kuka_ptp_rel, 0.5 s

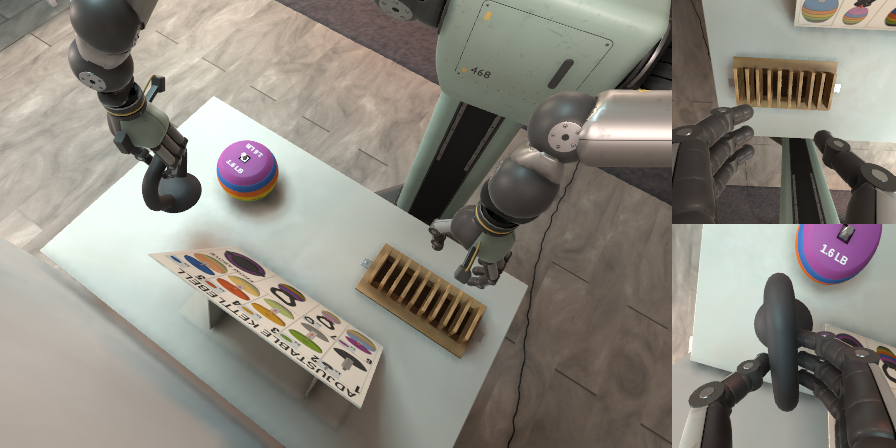R joints -30 124 16 90 -70 28 5, 490 -542 259, 0 -1 -100, -25 97 -1, 21, tips 0 -20 144, 23 19 146, 0 19 146, -23 18 146. L joints 127 16 -112 115 -65 28 -92, 434 32 274, 0 1 -100, -19 -98 -1, 60, tips 0 40 145, 23 -38 146, 0 -38 146, -23 -37 146. Torso joints 737. Base. Camera 761 -92 899, -42 -13 -90, -41 91 6

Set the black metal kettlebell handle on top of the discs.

R: PTP_REL {A1 29.65, A2 -1.18, A3 -21.19, A4 26.23, A5 1.30, A6 -2.47, A7 -0.64}
R: GRIP(6.5)
L: PTP_REL {A1 -0.07, A2 -0.06, A3 -0.11, A4 -0.23, A5 0.01, A6 0.04, A7 -0.20}
L: GRIP(60.4)
